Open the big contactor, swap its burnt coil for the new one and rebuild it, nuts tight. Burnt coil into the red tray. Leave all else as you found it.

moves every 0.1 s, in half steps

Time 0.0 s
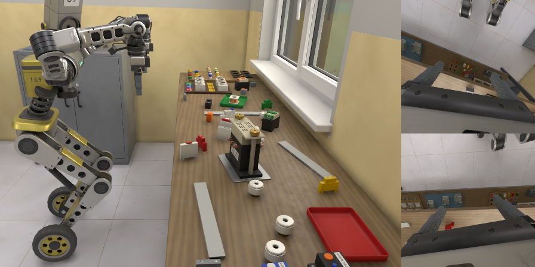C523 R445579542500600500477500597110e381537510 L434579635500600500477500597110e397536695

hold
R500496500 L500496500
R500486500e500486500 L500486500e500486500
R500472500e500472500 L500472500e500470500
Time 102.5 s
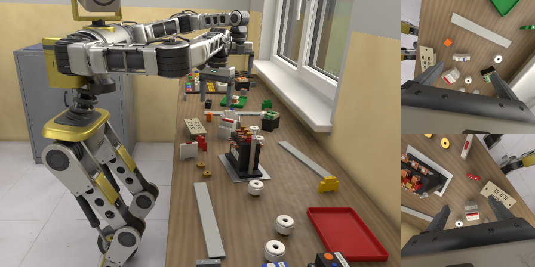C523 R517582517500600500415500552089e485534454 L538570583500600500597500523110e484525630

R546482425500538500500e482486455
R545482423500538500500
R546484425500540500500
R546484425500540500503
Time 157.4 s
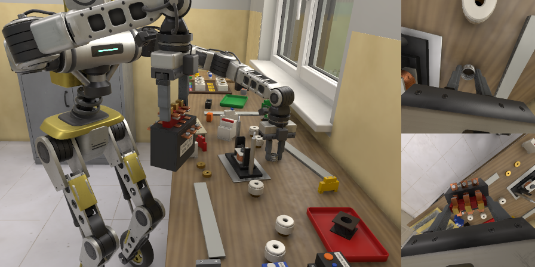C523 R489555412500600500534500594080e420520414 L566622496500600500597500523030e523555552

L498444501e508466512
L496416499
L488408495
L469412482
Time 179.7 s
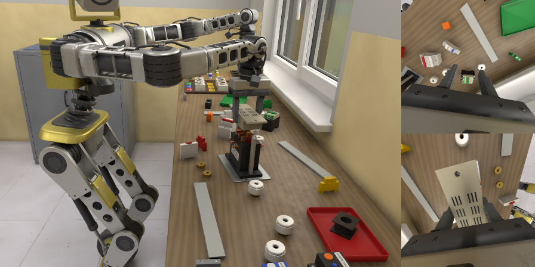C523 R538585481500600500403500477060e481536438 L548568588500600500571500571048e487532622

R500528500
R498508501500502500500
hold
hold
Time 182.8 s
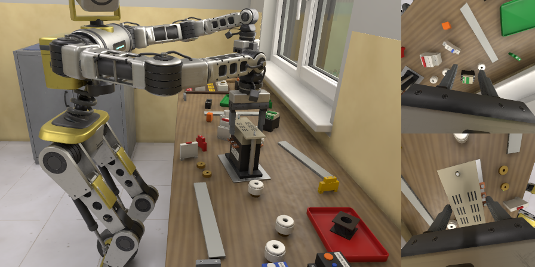C523 R538591482500600500403500478080e481540438 L548568588500600500571500571048e487532622

R482420489500486500500e490458480
R461428476500472500490e480466462
R439460465500466500500e462482439
R421494455501464502490
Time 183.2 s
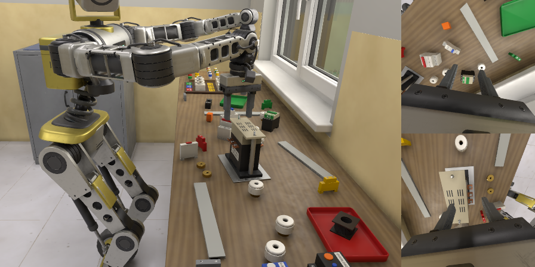C523 R528580476501600500409500459052e476533430 L548569588500600500571500571048e487532622

R417522450501464502500
R421540454501464502491
R431562461500464500500
R446578469500464500500
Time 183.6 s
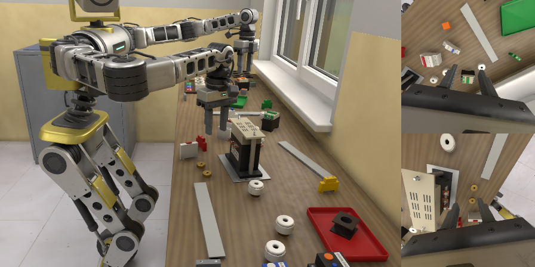C523 R513590467501600500423501436043e464538416 L548568588500600500571500571048e487532622

R466590479501464502500
R482592489501464502500
R492580496500462500500e493524498
R497562499500466500500
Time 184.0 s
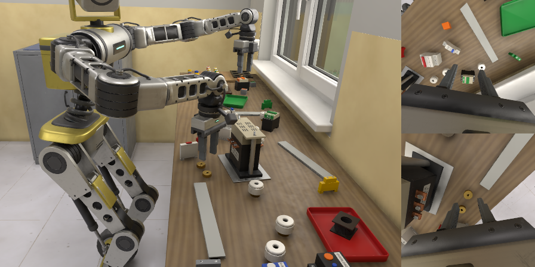C523 R509607465500600500443500418043e460545412 L548568588500600500571500571048e487532622

R500534500500480500500
R500512500500492500500
hold
hold
R500500500
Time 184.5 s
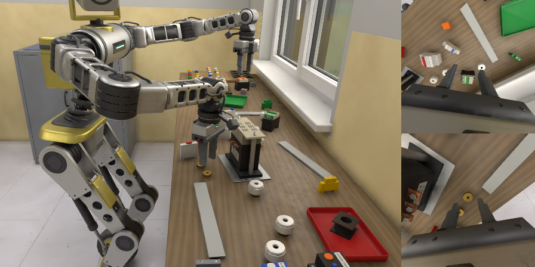C523 R509610465500600500448500414043e460546413 L548568588500600500571500571048e487532622

hold
hold
R501518502500490500500
R501534502500478500500
R498542501500474500500
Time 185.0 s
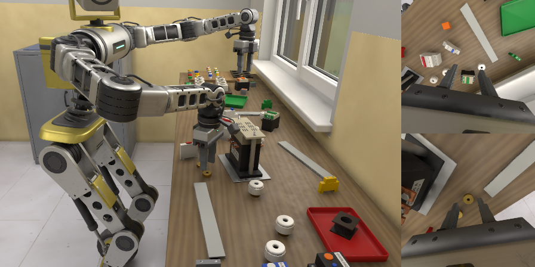C523 R509615465500600500457500410043e460548413 L548568588500600500571500571048e487532622

R500540500500474500500
R500540500500484500500
R500534500
R500520500
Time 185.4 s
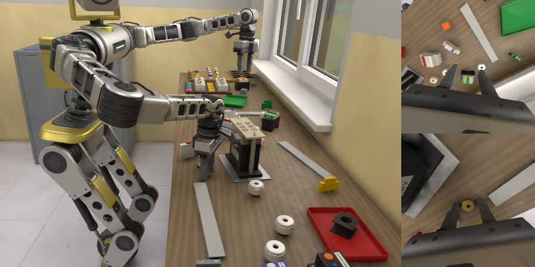C523 R509623465499600500466500406043e460551414 L548568588500600500571500571048e487532622

hold
hold
R500498500500500500460
R500500500500500500460
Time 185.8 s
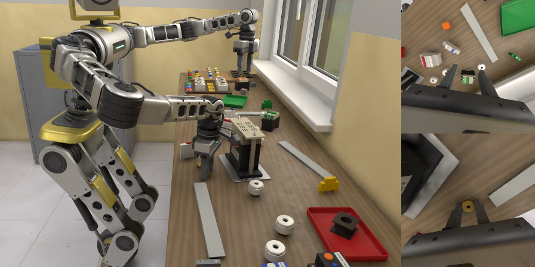C523 R509623465500600500466500406025e460552414 L548568588500600500571500571048e487532622

R500500500500500500472
hold
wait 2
R500474500500494500500
R502446499500486500500
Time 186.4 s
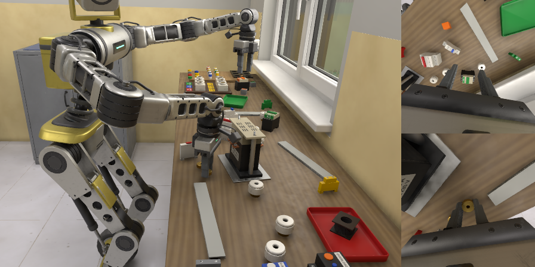C523 R509619465500600500469500405025e460551414 L548568588500600500571500571048e487532622

R510418499500484500500
R516406499500484500500
R530402501500484500500e517452507
R540406500500484500500e524456516
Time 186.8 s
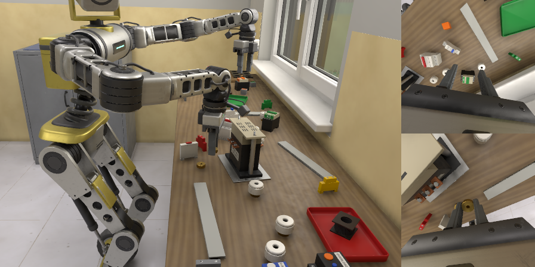C523 R514600465500600500480500402025e462543414 L547568588500600500571500571048e487532622

R552412500498486501500e531464526
R563418501500486500500e537466532
R571424501500484500500
R573430500500484500500
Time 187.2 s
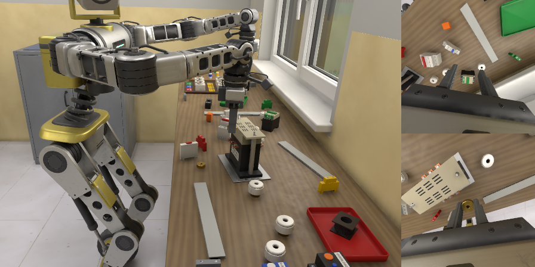C523 R527583465499600500492500400025e469535421 L548568588500600500571500571048e487532622

R573436500499486498500
R567448500499486498500
R554478500499484498500
R537506499499486498500
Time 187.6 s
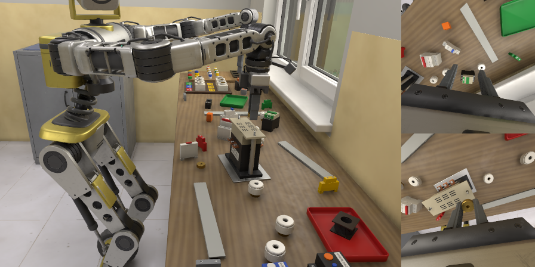C523 R540575465500600500503500400025e477531431 L548568588500600500571500571048e487532622

R520514498499492498500
R506506500500496500500
hold
R500500500
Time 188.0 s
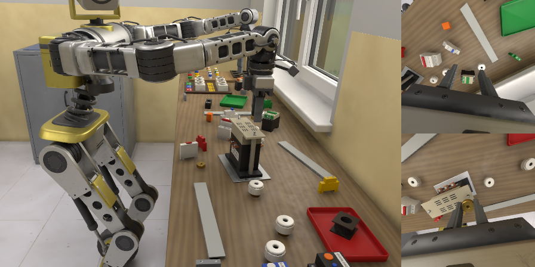C523 R542576465500600500506500400025e478531433 L548568588500600500571500571048e487532622

hold
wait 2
R500502500
R499506498
R499510498
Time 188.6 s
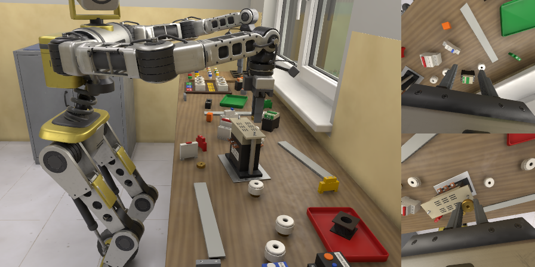C523 R542577465500600500506500400025e478532433 L548568588500600500571500571048e487532622

R499512498
R502512499
R502512499
R500512500
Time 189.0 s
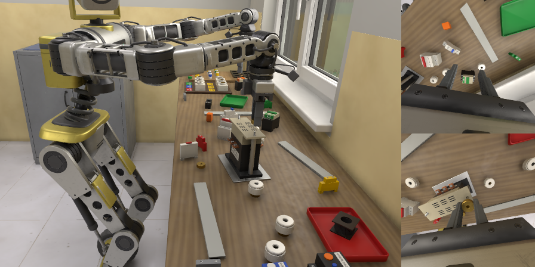C523 R542579465500600500506500400025e478533433 L548568588500600500571500571048e487532622

R500512500
R500510500
R500510500
R500512500
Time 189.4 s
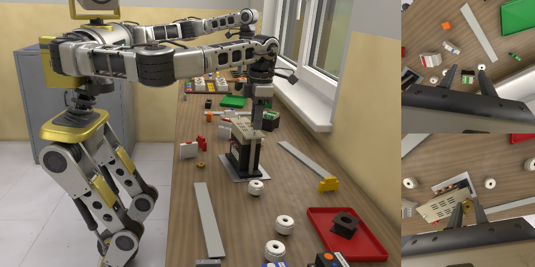C523 R542582465500600500506500400025e478534433 L548568588500600500571500571048e487532622

R500512500
R500512500
R500510500
R500512500
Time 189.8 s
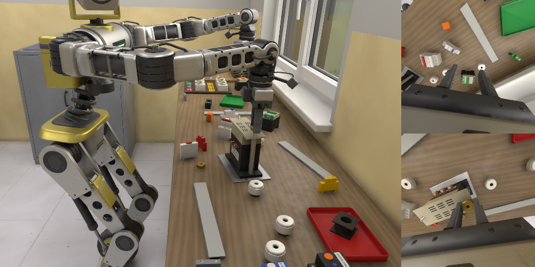C523 R542584465500600500505500400025e478535433 L548568588500600500571500571048e487532622

R498512501
R500514500
hold
R500502500
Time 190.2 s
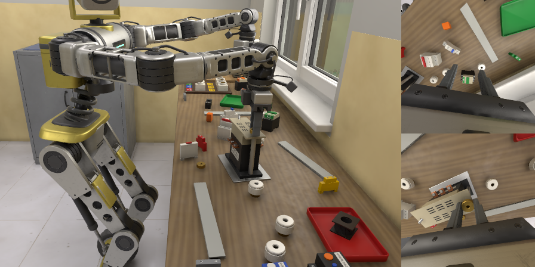C523 R542586465500600500506500400025e478537433 L547568588500600500571500571048e487532622

hold
hold
R502502499500544500500e500494500 Le498500501
R501502497500588500500
R501502497500608500500
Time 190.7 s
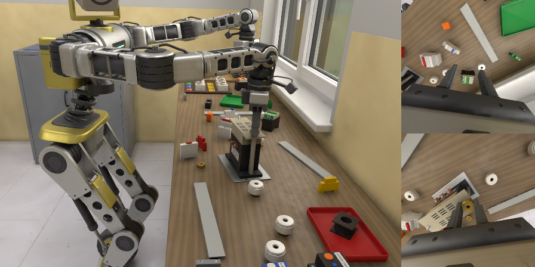C523 R542586465500600500475500403025e478536432 L547568588500600500571500571048e487532622

R501502497500608500500
R501502497498608501500e501500502
R501502497498610501500
R501502497500610500500
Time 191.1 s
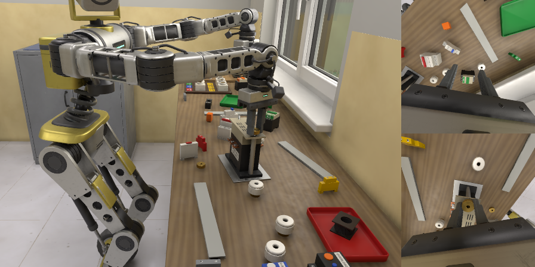C523 R542586465500600500414500449025e478536432 L547568588500600500571500571048e487531622

R501502497500610500500e497498499
R501502497500608500500
R501502497500608500500
R501502497500610500500
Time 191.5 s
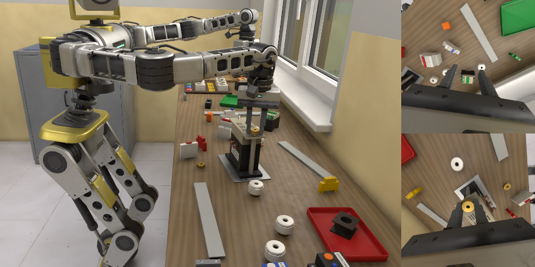C523 R542586465500600500403500525025e478536432 L547568588500600500571500571048e487531622

R501502497500610500500e500496500 Le500498500
R501502497500608500500 Le503506497
R501502497500608500500
R501502497500610500500
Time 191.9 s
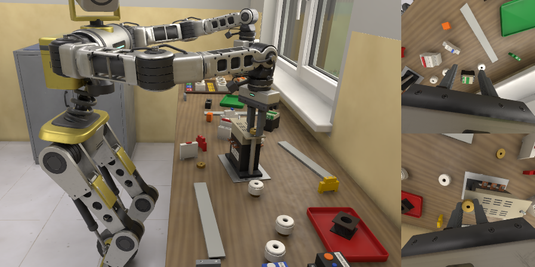C523 R542586465500600500449500586025e478536432 L547569588500600500571500571048e487532622

R501502497500610500500e497498499
R501502497500610500500
R501502497500610500500
R499502498500608500500
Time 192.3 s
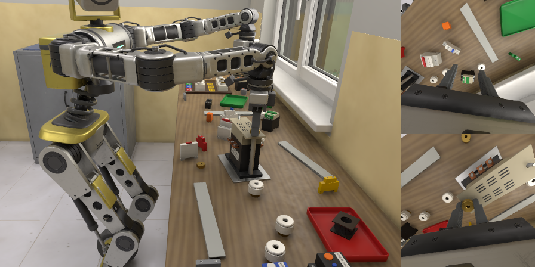C523 R542586465500600500526500597025e478537432 L547568588500600500571500571048e487532622

R499502498500608500500e501498502
R499502498500608500500
R502502499500608500500
R502502499500608500500
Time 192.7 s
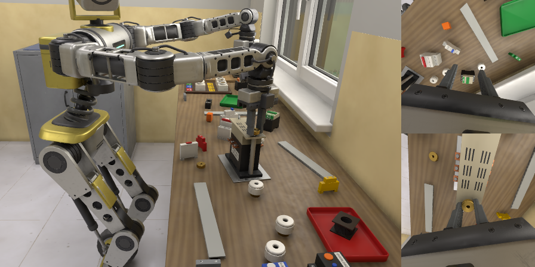C523 R542586465500600500587500550025e478537433 L547568588500600500571500571048e487532622

R502502499500610500500e499498498
R501502497500610500500
R501502497500608500500
R502502499500608500500
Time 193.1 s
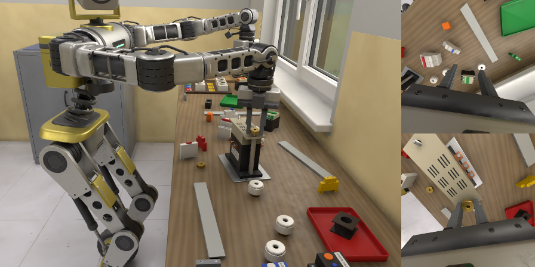C523 R542587465500600500596500473025e478537433 L547568588500600500571500571048e487531622

R502502499500600500511e499498496
R502502499500564500500
R500502500500524500500
hold
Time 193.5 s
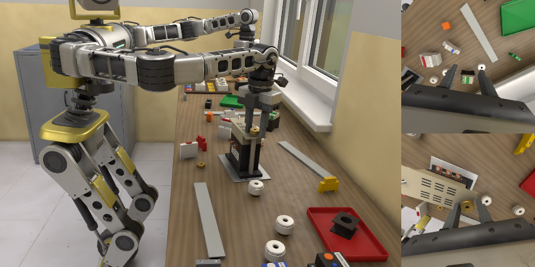C523 R542587465500600500573500431036e478537433 L548568588500600500571500571048e487532622

hold
R500500500500500500500
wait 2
R500500500500454500500
R500498500500408500500
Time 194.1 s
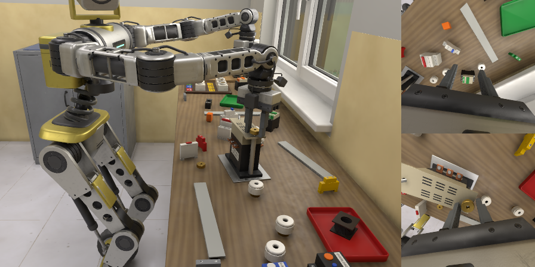C523 R542587465500600500580500440036e478537433 L548568588500600500571500571048e487532622

R500498500500388500500
R500500500500386500500e499496498
R500500500500386500500
R502498499500386500500
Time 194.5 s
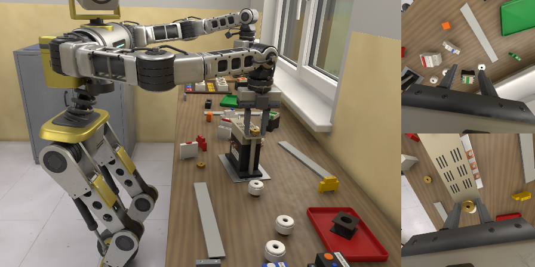C523 R542587465500600500598500518036e478537432 L548568588500600500571500571048e487531622

R500500500500386500500
R500500500500386500500e499496498 Le498500501
R500500500500386500500
R500498500500386500500
